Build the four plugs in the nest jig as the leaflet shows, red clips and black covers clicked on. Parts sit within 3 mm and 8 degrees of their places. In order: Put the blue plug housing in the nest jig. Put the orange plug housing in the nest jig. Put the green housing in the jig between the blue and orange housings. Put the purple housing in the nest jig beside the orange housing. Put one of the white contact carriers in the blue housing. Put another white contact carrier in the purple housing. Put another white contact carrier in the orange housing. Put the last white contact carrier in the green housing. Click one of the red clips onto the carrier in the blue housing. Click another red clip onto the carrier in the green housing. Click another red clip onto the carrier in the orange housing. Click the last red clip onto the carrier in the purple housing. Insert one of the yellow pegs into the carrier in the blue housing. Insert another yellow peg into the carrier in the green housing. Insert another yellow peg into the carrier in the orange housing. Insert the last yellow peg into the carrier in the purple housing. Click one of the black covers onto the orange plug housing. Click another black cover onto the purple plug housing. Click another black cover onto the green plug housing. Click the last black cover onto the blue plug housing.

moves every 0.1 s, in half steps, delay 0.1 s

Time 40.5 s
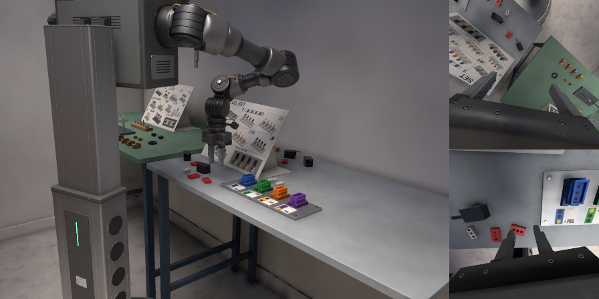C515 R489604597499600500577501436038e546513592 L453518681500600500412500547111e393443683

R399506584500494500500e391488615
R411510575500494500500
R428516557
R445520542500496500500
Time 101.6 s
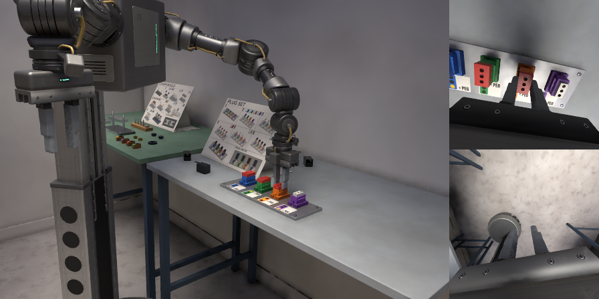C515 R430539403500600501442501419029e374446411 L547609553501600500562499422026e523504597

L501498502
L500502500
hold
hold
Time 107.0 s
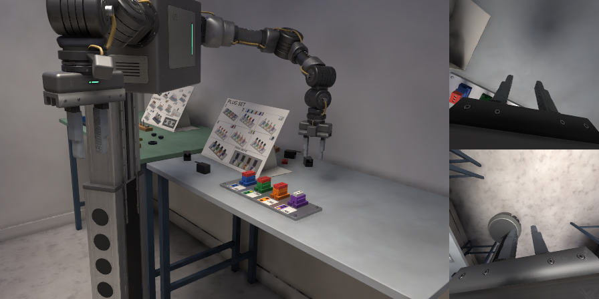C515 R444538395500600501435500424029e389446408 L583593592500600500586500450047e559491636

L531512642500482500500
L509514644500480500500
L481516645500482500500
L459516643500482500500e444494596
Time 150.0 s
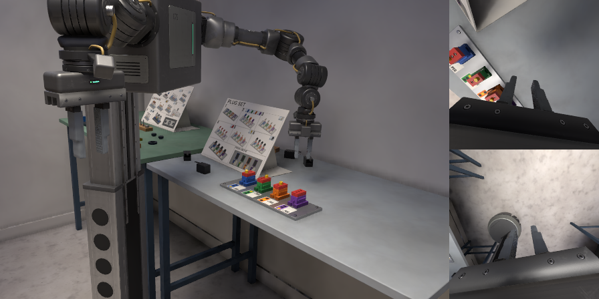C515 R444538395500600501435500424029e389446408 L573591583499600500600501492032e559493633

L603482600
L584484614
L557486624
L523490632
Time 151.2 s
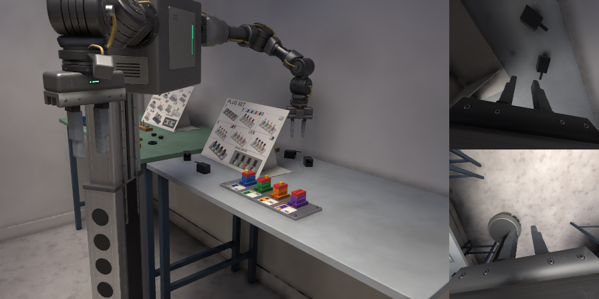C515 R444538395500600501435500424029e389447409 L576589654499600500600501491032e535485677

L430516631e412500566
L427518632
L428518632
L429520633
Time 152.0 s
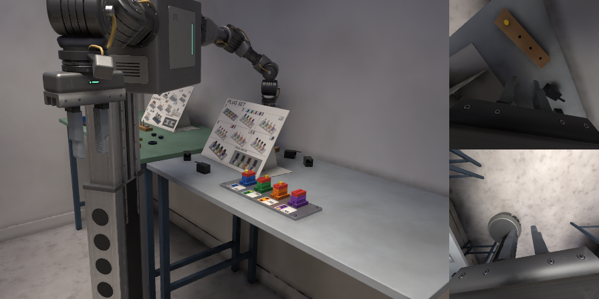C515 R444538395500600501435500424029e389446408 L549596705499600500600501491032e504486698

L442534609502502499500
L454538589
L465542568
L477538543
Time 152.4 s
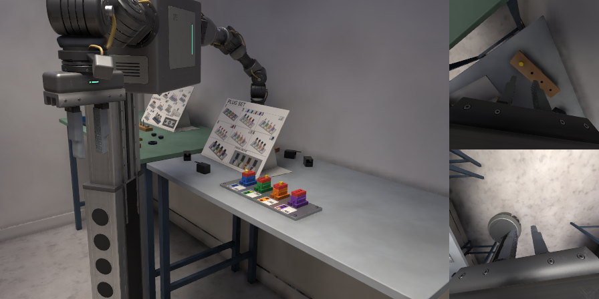C515 R444538395500600501435500424029e389446408 L539602724500600500600500490032e501488699

L486534525e512528492
L494522510
L495514503
L500506500
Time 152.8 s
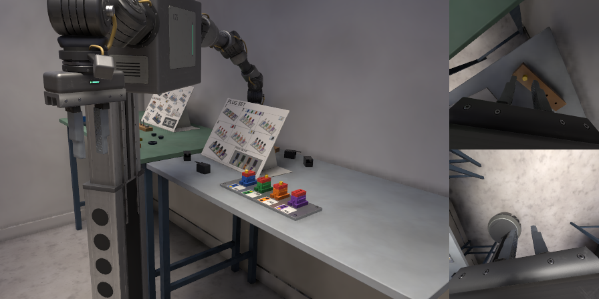C515 R444538395500600501435500424029e389446408 L536608729499600500600501490032e504493697

hold
hold
hold
L502508499
L504518498
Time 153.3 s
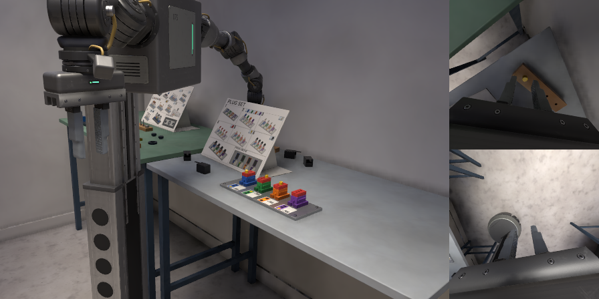C515 R444538395500600501435500424029e389446408 L537609729500600500600500490032e504493697

L504526498
L503528501
L501522502
L500514500500500500468
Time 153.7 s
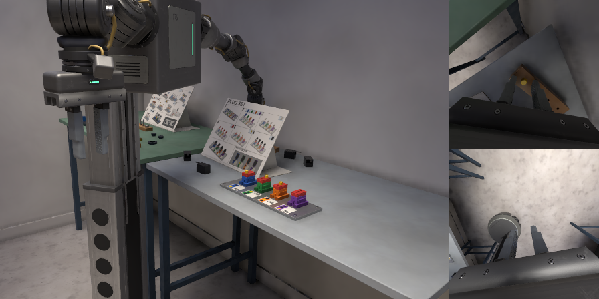C515 R444538395500600501435500424029e389446408 L537614729500600500600500490032e507497695

hold
hold
hold
L500500500
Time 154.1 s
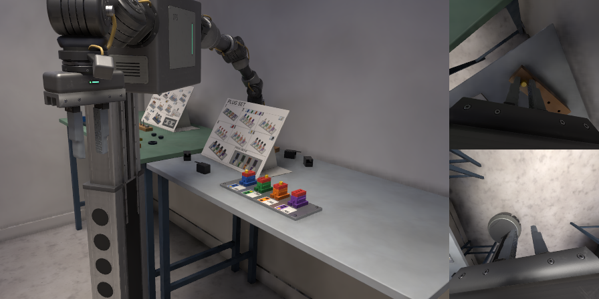C515 R444538395500600501435500424029e389446408 L537615729500600500600500490012e507498695

hold
L500496500
L500478500
L503456496
L519432472
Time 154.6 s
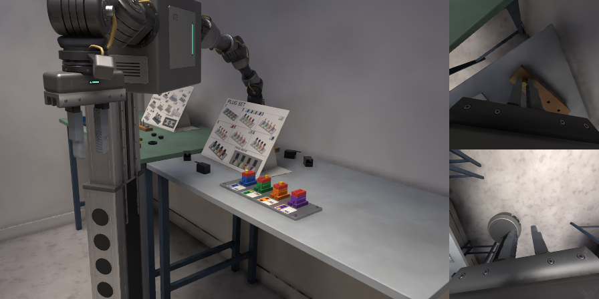C515 R444538395500600501435500424029e389446408 L537614729500600500600500490011e507497695

L541420440
L561420410
L572430395498498501500
L580440389
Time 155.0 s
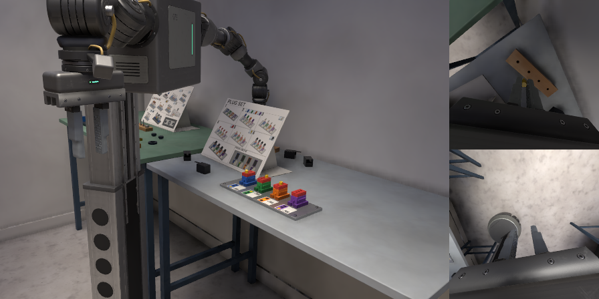C515 R444538395500600501435500424029e389446408 L543600720500600501600500490011e501488699

L583446387
L584450384
L583450383
L582450383
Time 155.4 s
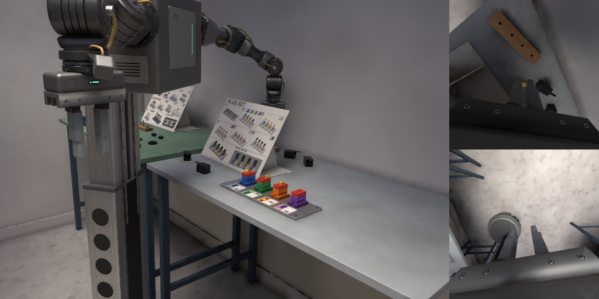C515 R444538395500600501435500424029e389446408 L559589698500600500600500491011e507487697

L582450383500498500500
L581450382
L581450382e588486443
L575452380e587478437
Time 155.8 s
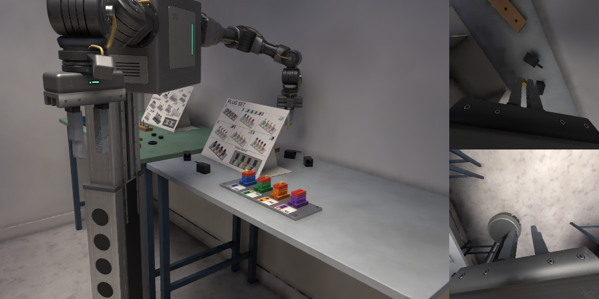C515 R444538395500600501435500424029e389446408 L574579676500600500600500492011e520486689

Re502502499 L572454377e587464428
Re500502500 L557460371500498500500e582456424
L542464368e571454425
L518478365e558470434
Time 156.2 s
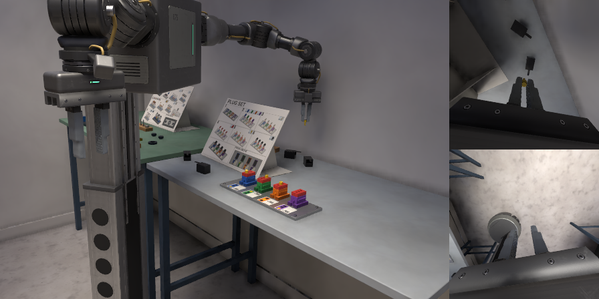C515 R444538395500600501435500424029e389446408 L588570652500600500600500493011e536480676

L498490361e551476433
L476508362
L465518363498498501500
L455528361
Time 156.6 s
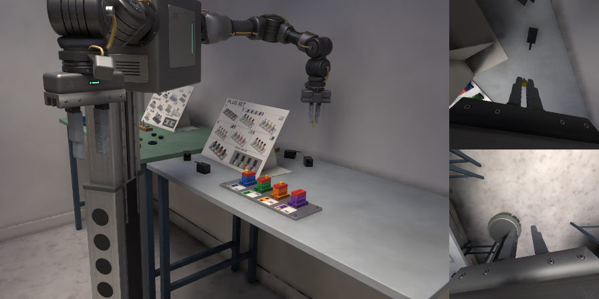C515 R444539395500600501435500424029e389446408 L588568626500600500600500493011e547475663

L454532359e544518419
L452536360
L452536360500498500500
L451536361
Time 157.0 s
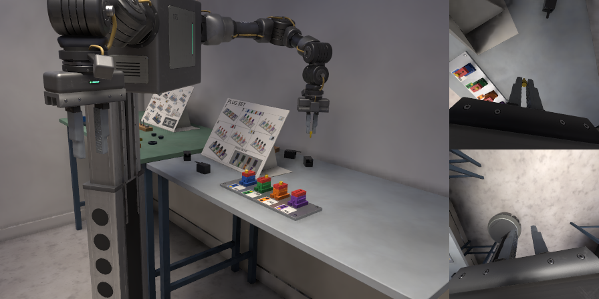C515 R444538395500600501435500424029e389447408 L580574600500600500600500494011e555479648

L453536362
L454536364
L454538364e519534371
L453540365e510534371
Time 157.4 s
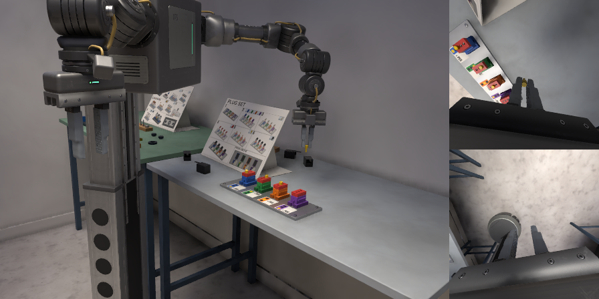C515 R444538395500600501435500424029e389447408 L571581573500600500600500495011e561486627

L455542370e500538374
L459548382500498500500e491544387
L465550397e485540397
L474552423
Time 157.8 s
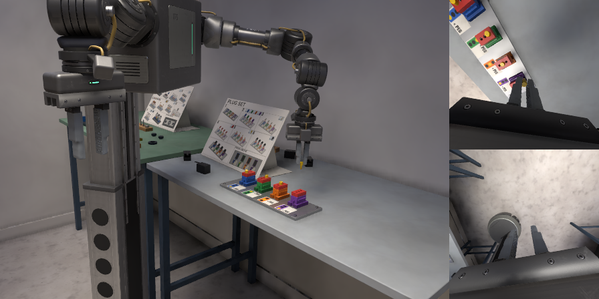C515 R444538395500600501435500424029e389446408 L562589548500600500600500495011e562493602

L481548447
L489540470
L494530483
L497518495
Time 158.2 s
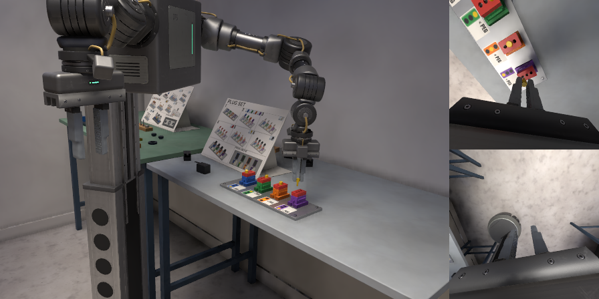C515 R444538395500600501435500424029e389447408 L558598536500600501600500496011e558501589

L499510498
hold
hold
hold
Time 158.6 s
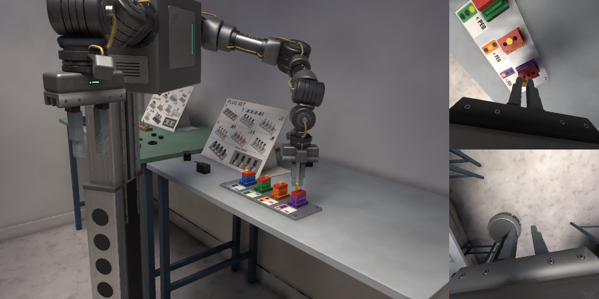C515 R444538395500600501435500424029e389447408 L557601535500600500600500496011e558503588

L501506502
L502512504
L501516502
L501514502497500499500
L500516500
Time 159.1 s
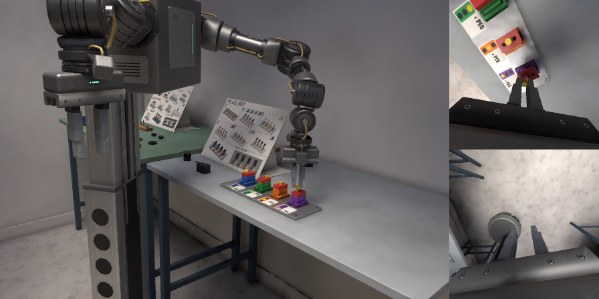C515 R444538395500600501435500424029e389447408 L557603535500600500600500496011e557504588

L501516502
L500514500
L500510500
hold
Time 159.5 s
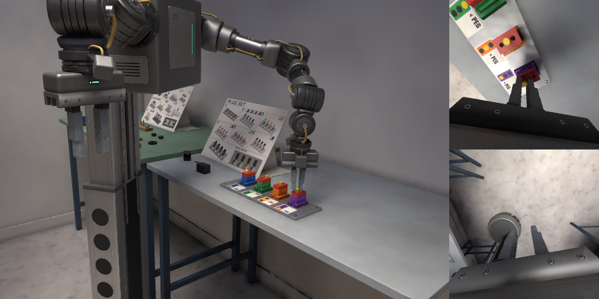C515 R444538395500600501435500424029e389447408 L558606536500600499600500496011e557506589

hold
hold
L498502501500500500513
hold
hold
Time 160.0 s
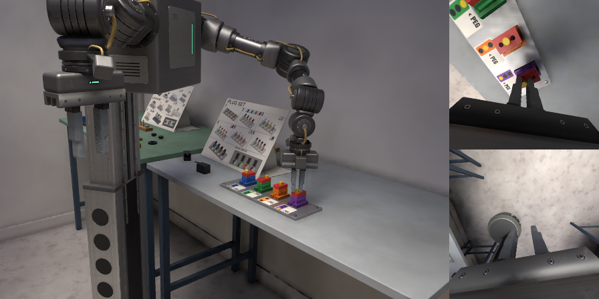C515 R444538395500600501435500424029e389447408 L557606535500600499600500496011e557506589

hold
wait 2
L501488502
L503466505
L516446528500494500528
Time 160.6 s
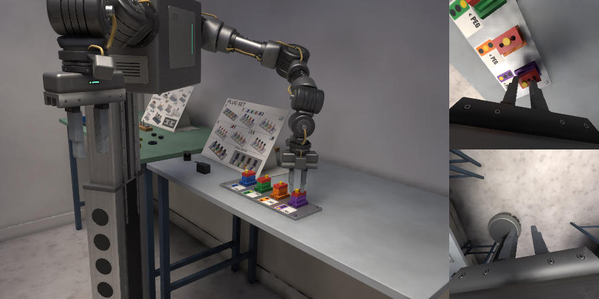C515 R444538395500600501435500424029e389447408 L557606536500600499600500496024e557506589

L538438566500488500500
L559446600501480502500e523452601
L570458622501476502500e517456611
L574468630501472502500
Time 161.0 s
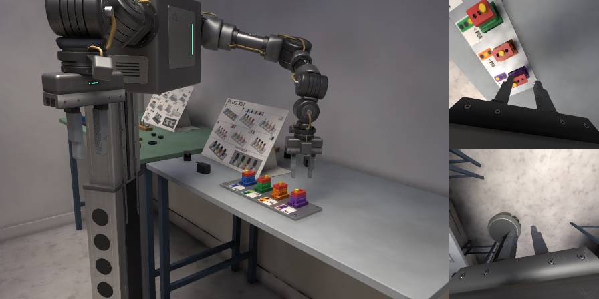C515 R444539395500600501435501424029e389447408 L563596546500600499600500503050e561499600

L573474633500470500500
L575476632500468500500
L576478634500466500500
L573482633500466500500e484478591
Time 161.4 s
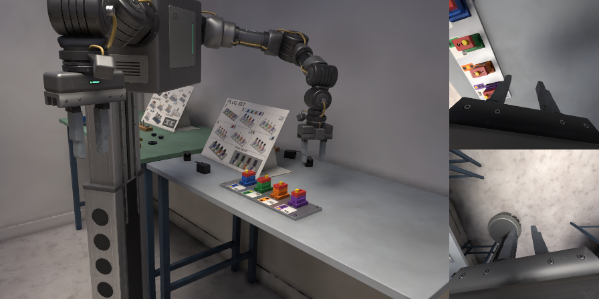C515 R444538395500600501435500424029e389446408 L578590571500600499597500522052e561493622

L571486637500464500500e483478581
L561490640502462499500
L547498642500462500500
L526506642500462500500
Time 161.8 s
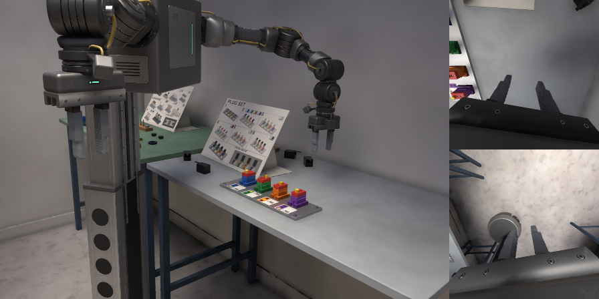C515 R444538395500600501435500424029e389446408 L592587597500600499589500545052e558489639

L508512647500462500500
L490518650502462499500
L474520651502464499500
L464522649500464500500e442500588
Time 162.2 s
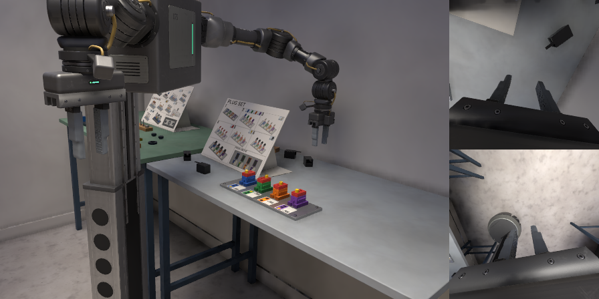C515 R444538395500600501435500424029e389446408 L594589624500600499575500566052e551491656

L459522647500466500500
L457524644500468500500
L456528642500470500500
L459534634500474500500
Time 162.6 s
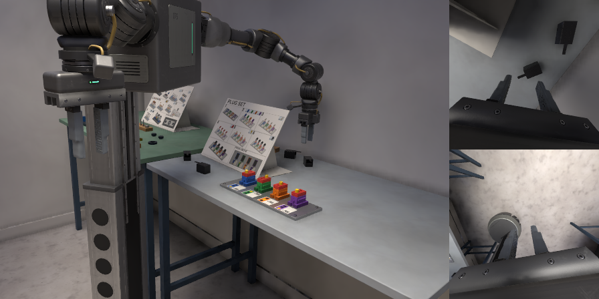C515 R444538395500600501435500424029e389446408 L587593653500600499558500581052e539491672

L461538621500478500500
L469544602502484499500
L478544575500488500500
L485542550500492500500
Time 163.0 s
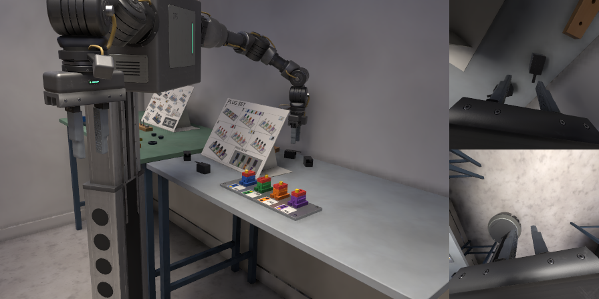C515 R444538395500600501435500424029e389446408 L580601676500600499545501589052e531495680

L492534529500494500500
L496524513
L497514504
L500506500
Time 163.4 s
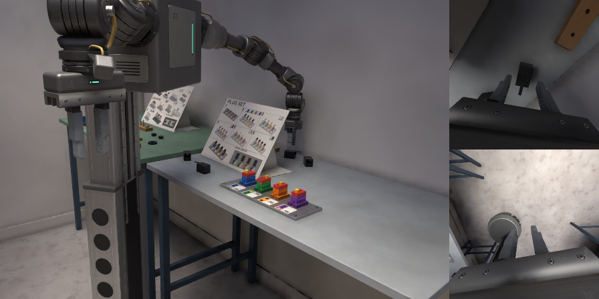C515 R444538395500600501435500424029e389446408 L578608684500600499541501591052e530499679

hold
hold
hold
L497512499502500499500
L497526499
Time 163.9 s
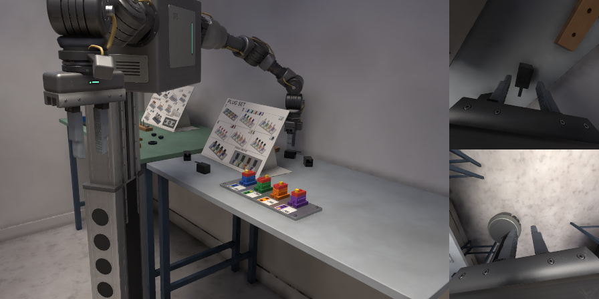C515 R444538395500600501435500424029e389446408 L578608684500600499541501591052e530499679

L497536499
L500534500
L500528500
L500518500500500500460
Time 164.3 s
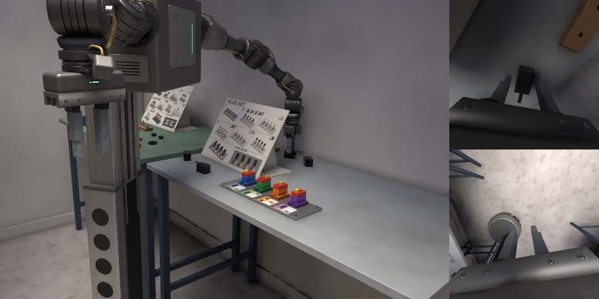C515 R444538395500600501435500424029e389446408 L578614684500600500541500591052e531503677

L500508500502500499460
L500502500502500499460
L500500500500500500460
L498500501500500500490
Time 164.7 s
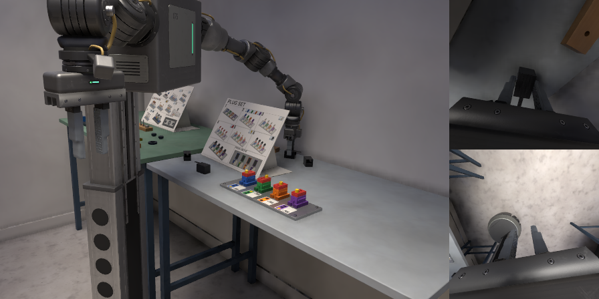C515 R444538395500600501435500424029e389446408 L578616683500600501541499591032e532505676

L500500500500500500490
L500496500500500500490
L500478500500502500500e505478509
L503458492500506500500e495460516
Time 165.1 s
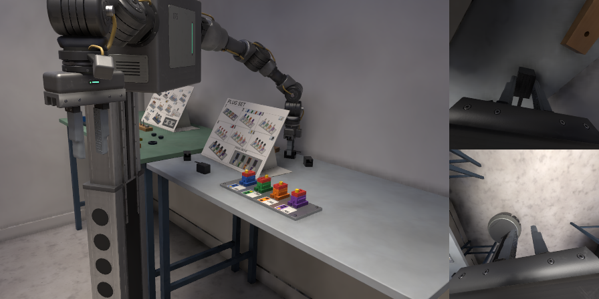C515 R444538395500600501435500424029e389446408 L578616683500600500541500591032e532505676

L512444458500518500500
L521442415500530500500
L532450380501542502500
L537462364501548502500
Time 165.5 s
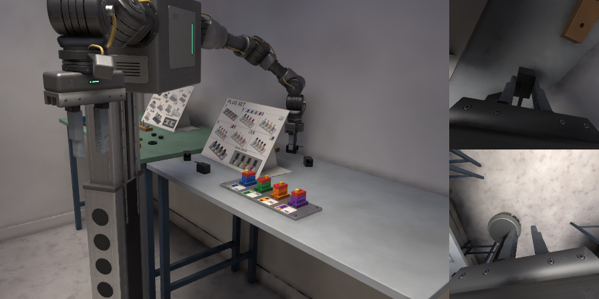C515 R444538395500600501435500424029e389447408 L580607676501600500550499586032e532498678

L539470358499554503500
L539474358501558502500
L535474358500564500500e558484429
L527476356500568500500e559482422
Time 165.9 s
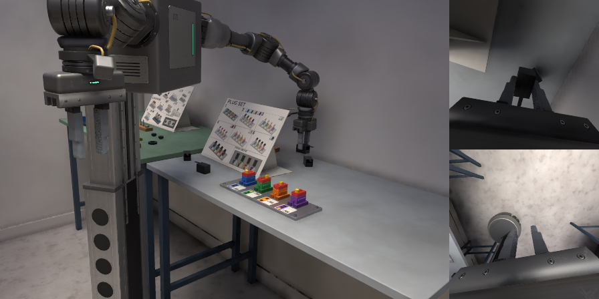C515 R444538395500600501435500424029e389447408 L587601650500600501577500564032e541495669

L511478357498568501500e553482423
L495482356498570501500
L472486359500572500500
L450492364500572500500
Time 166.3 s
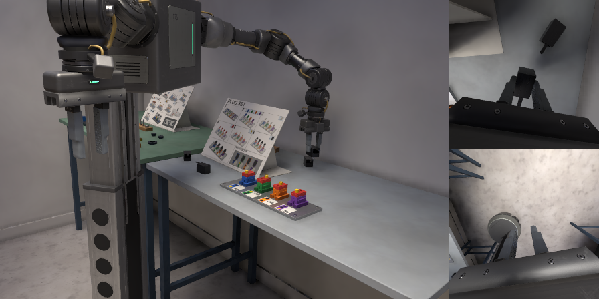C515 R444538395500600501435500424029e389446408 L590596622500600500597500524032e551492655

L432494369500570500500
L421498374499568503500e529496429
L415500375499566503500
L413500376501564502500
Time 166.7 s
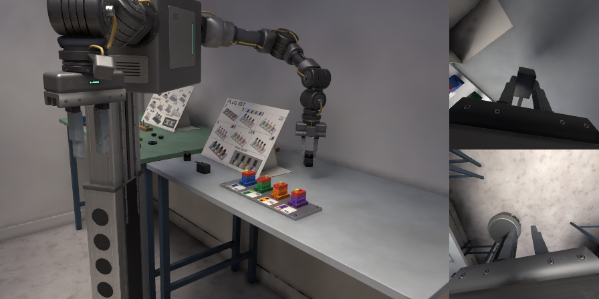C515 R444538395500600501435500424029e389447408 L578595597500600500597500477032e557491642

L416500377500560500500
L418500380500554500500e519508398
L421502386498546501500e514508392
L425504395498540501500
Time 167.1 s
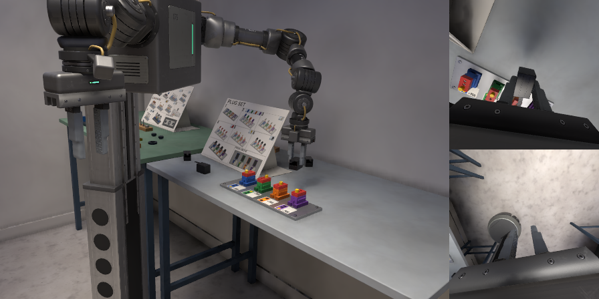C515 R444538395500600501435500424029e389447408 L562595574500600501580500441032e561492624

L437508413500532500500
L452512433500522500500
L467514454500514500500
L481514472
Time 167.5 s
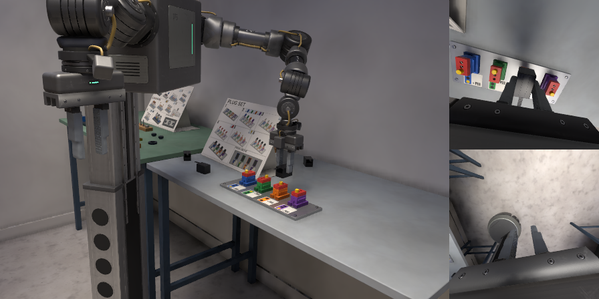C515 R444538395500600501435500424029e389446408 L549597556500600501565500424032e562495606

L492512488
L498508496
hold
hold
